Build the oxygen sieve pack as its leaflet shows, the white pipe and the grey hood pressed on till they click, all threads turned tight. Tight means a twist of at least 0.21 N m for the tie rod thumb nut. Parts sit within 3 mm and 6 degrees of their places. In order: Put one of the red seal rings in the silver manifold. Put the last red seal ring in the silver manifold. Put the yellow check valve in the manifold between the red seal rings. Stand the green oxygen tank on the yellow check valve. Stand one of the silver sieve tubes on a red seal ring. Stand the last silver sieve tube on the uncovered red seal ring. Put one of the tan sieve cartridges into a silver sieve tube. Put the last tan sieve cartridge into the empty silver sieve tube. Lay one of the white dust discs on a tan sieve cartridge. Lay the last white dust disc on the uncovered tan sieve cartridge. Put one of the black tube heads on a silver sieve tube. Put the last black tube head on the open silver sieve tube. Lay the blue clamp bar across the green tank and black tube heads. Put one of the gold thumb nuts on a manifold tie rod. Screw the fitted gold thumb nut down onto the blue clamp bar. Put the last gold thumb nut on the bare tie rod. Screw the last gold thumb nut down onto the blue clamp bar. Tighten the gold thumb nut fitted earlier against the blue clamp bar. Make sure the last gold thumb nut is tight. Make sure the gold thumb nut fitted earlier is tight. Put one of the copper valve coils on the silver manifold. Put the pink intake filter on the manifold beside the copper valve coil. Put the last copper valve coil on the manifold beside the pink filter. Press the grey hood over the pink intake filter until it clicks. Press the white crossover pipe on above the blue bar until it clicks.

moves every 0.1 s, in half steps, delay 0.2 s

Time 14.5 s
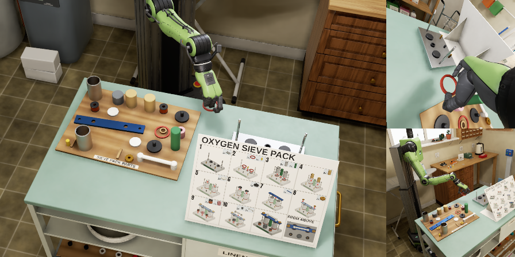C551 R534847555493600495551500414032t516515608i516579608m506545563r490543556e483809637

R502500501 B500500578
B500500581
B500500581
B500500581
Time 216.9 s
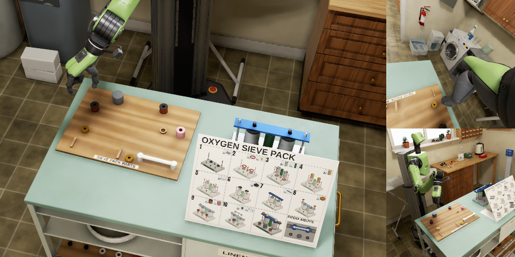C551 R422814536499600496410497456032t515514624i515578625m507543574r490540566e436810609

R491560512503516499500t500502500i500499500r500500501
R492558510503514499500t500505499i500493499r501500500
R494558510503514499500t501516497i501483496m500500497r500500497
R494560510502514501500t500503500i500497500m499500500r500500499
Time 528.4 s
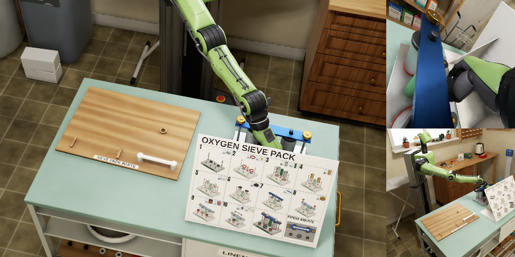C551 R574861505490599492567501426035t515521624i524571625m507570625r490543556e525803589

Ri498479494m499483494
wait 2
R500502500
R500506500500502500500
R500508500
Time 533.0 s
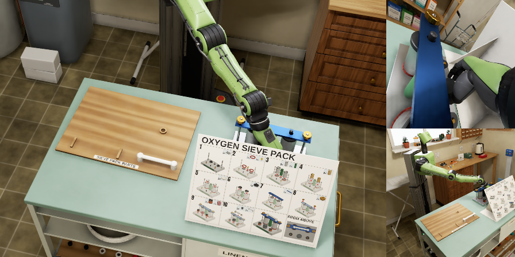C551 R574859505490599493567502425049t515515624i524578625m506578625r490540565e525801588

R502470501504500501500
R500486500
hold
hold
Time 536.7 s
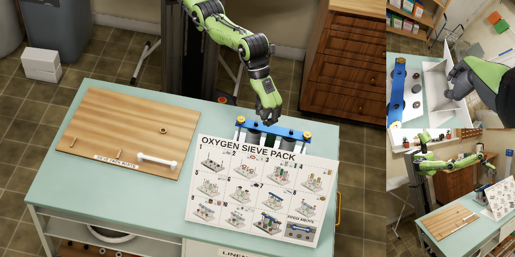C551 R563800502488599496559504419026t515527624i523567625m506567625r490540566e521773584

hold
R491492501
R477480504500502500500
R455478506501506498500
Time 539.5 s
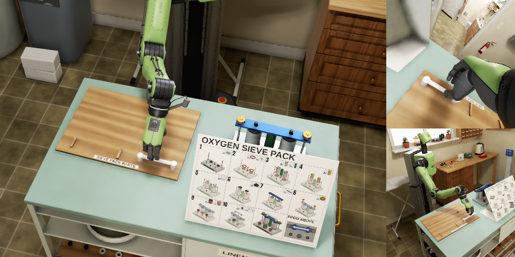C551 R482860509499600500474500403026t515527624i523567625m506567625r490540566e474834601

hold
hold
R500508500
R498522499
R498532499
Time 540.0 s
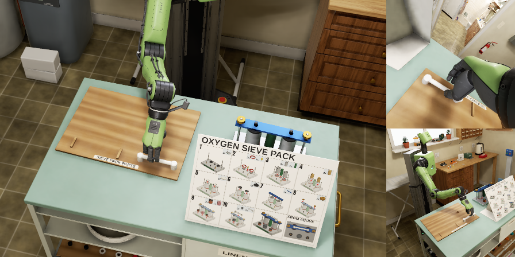C551 R482860509499600500474500403026t515527624i523567625m506567625r490540566e474835602

R498534499
R500524500
R500512500
hold
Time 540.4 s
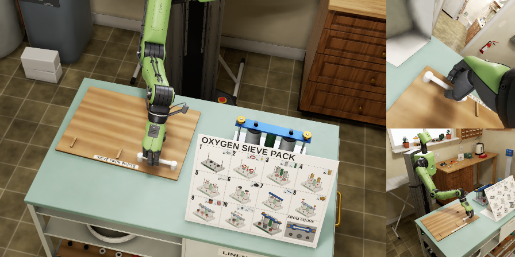C551 R482866509499600500474500403026t515527624i523567625m506567625r490540566e474836603

R502500501500502500500
hold
R500498500500500500500t500501500m500499500
Rt500505500i500496500m500495500
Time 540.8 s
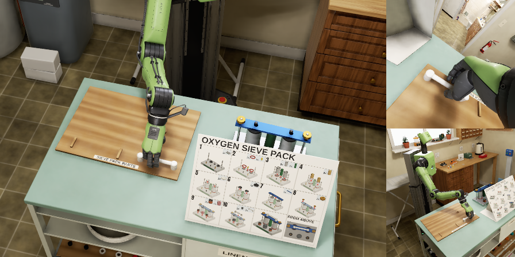C551 R482867509500600500474500403026t515527624i523567625m506567625r490540566e474836603

hold
Rt500505500i500496500m500495500
Rt500504500i500496500m500495500
Rt500504500i500496500m500495500
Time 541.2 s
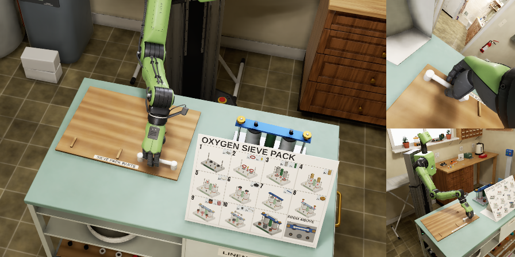C551 R482867509500600500474500403016t515532624i523563625m506562625r490540566e474836603

Rt500504500i500496500m500495500
Rt500499500i500496500m500499500
Rt500499500i500496500
hold
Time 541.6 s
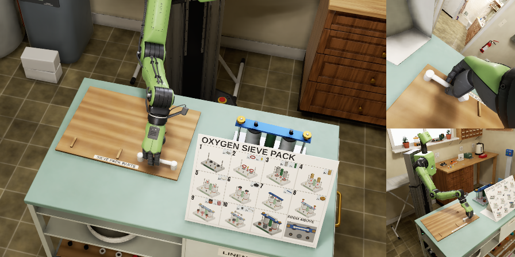C551 R482867509500600500474500403010t515534625i523559625m506558626r490540566e474836603

Rt501509498i500499499m500496498r500500499
Rt501515495i499497498m500493497r500500497
Rt502518494i499495498m500491497
Ri499493498r500500497
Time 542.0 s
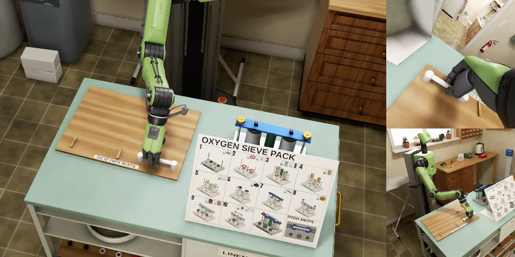C551 R482867509500600500474500403008t515535624i524558625m506558625r490540565e474836603

Rt501515495m499491496r500500497
Rr500500497
Rr500500497
hold
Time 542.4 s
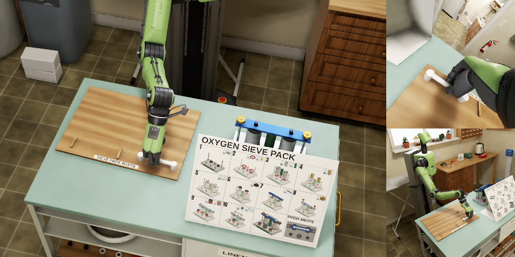C551 R482867509500600500474500403007t516535624i524558625m506557626r490540561e474836603

R502486501500502500500r500501497
R501460503
R501432513500504500500
R501416529500506500500r500501499
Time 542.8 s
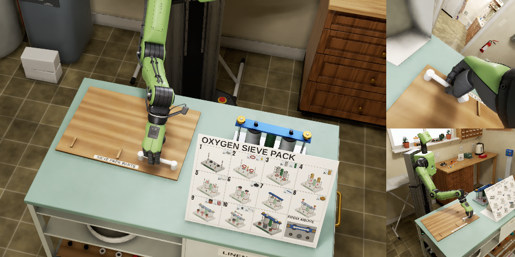C551 R482864509500600500473500404007t516535624i524558625m506557626r490541558e474835603

R501408535500508500500
R501402535500506500500
R502400533500506500500r500501499
R502400533
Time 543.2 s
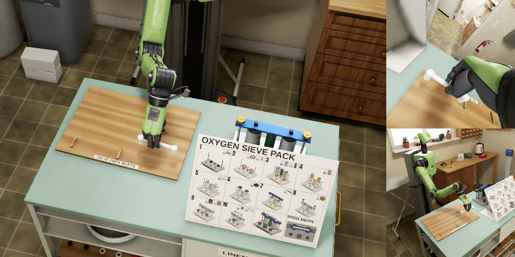C551 R482845516500600499469499405007t516535624i524558625m506557626r490542557e472833601

R502410533502504501500
R500424532
R501450524
R500478511
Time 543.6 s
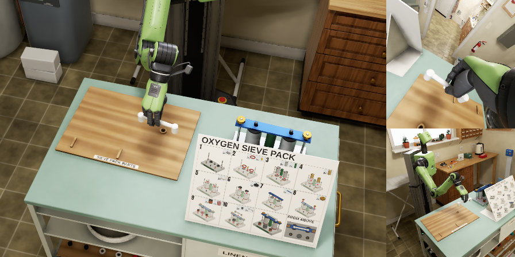C551 R482826523500600499466499406007t516535624i524558625m506557626r490543556e472828596

hold
hold
hold
B499500504
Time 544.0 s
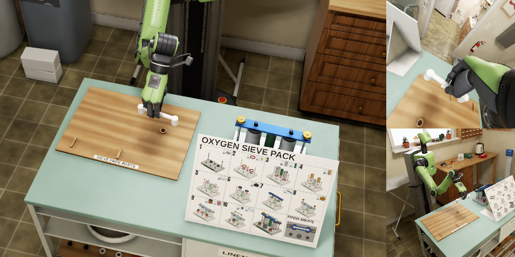C551 R482823524500600500466500406007t516535624i524558625m506557626r490543556e472827595

B496500515
B492500531
R504498501 B488500546
B485499558
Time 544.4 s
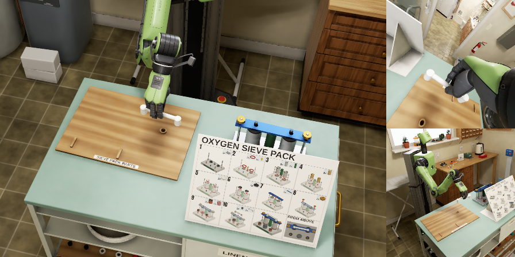C551 R488824524500600500470500405007t516535624i524558625m506557626r490543556e475827595

R504500501 B483499567
R502500501 B481499572
B480499574
R499498502500500500500 B480499573
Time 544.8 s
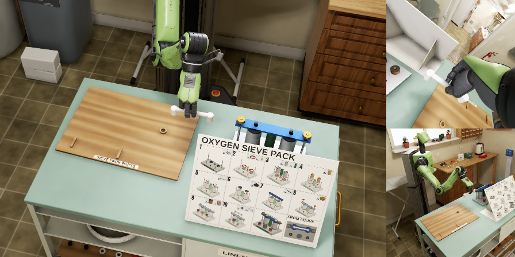C551 R518824527500600500489500401007t516535624i524558625m506557626r490543556e492827595

B482499570
Rt500515495 B484499562
B487499551
B490499538
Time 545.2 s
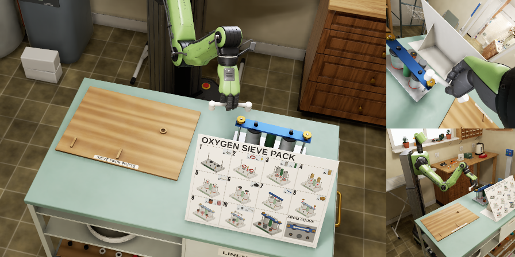C551 R548823538500600500509500400007t515535624i524558625m506557626r490543556e509827598

R498500499 B494500523
B497500510
R499502497500502500500 B499500511
B500500526
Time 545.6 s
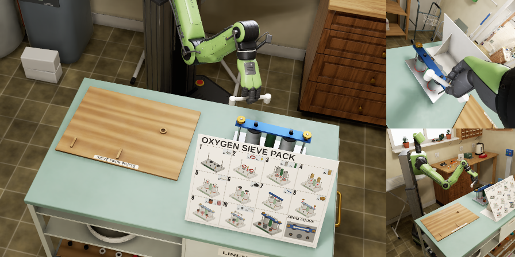C551 R559823543500600500517500401007t515535624i524558625m506557626r490543556e515827600

R504500501500500500500 B501500544
B500500558
B500500566
B500500570
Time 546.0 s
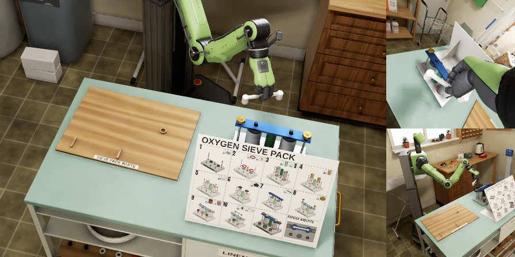C551 R577824549500600500528500404007t515535624i524558625m506557626r490543556e527827601

B500500568
R502500501 B500500562
B500500551
R500498500 B500500537
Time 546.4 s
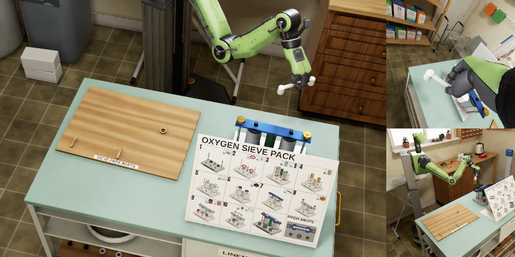C551 R606824565500600500546500411007t515535624i524558625m506557626r490543556e547827606

B500500519
R496500499
R496500499
hold
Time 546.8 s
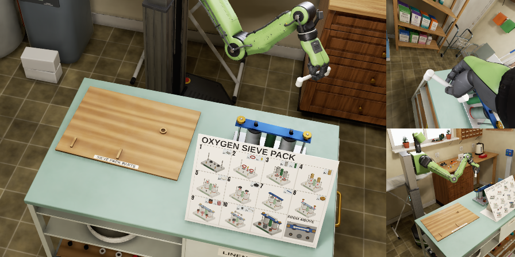C551 R616823572500600500552500415007t515535624i524558625m506557626r490543556e554827609

hold
hold
R485500483500510500500
R471502465500520500500
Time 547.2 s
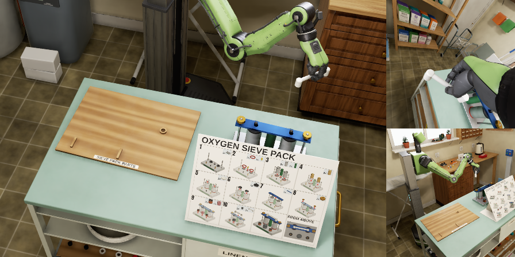C551 R616823572500600500552500414007t515535624i524558625m506557626r490543556e554827609

R456506448500528500500
R451508439500532500500
R447510433500536500500
R447510433500536500500
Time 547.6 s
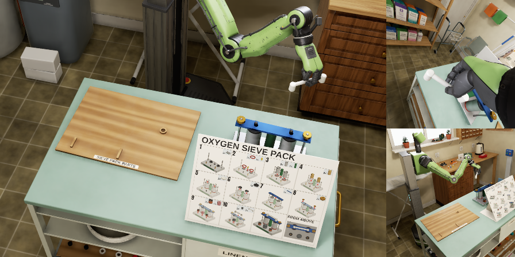C551 R608824562500600500535500406007t515535624i524558625m506557626r490543556e548826603

R443510432499536502500
R443510432499536502500
R442510429500536500500
R443512428498536499500
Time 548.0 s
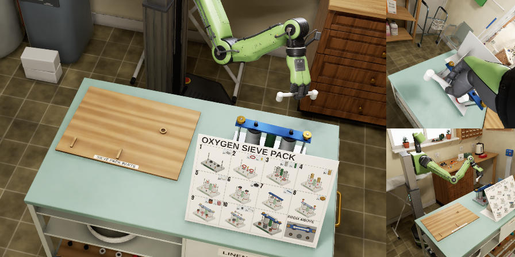C551 R597827548500600500509500400007t515535624i524558625m506557626r490543556e540823597

R439510426498536499500
R437510425500534500500
R446506435500528500500
R457504451500520500500
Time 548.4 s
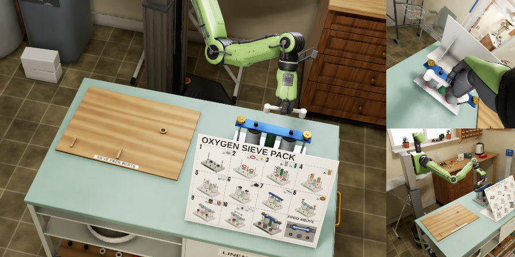C551 R585829532500600500483500401007t515535624i524558625m506557626r490543556e534818591

R476500473498510499500
R490500492498504499500
hold
Rt500514495i498493497m499491495
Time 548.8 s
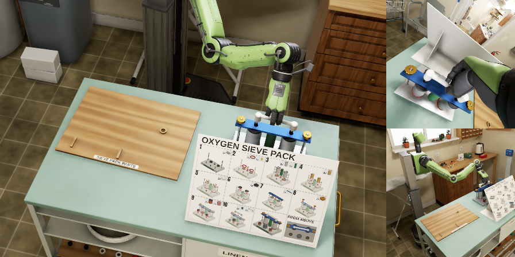C551 R579830525500600500474500404007t515535624i524558625m506557626r490543556e532815589

hold
R499502502499498502500
R499504502497496501500
R499506502497494503500
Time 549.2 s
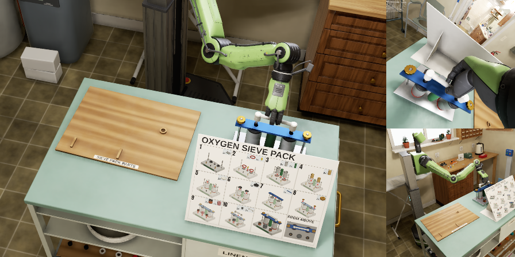C551 R579830525500600500474500403007t515535624i523557625m506556625r490543556e532815589

R499508502497494503500
R499512502
R499516502497498501500
R499518502
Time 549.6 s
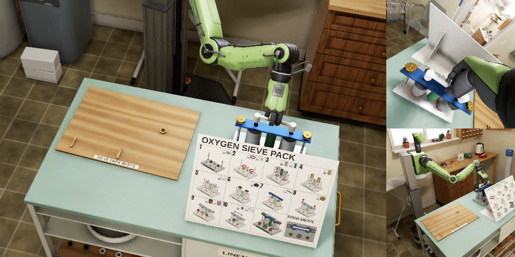C551 R579832525498600498477497403007t515535624i523557625m505556625r490543556e530817589

R500516500
hold
hold
hold
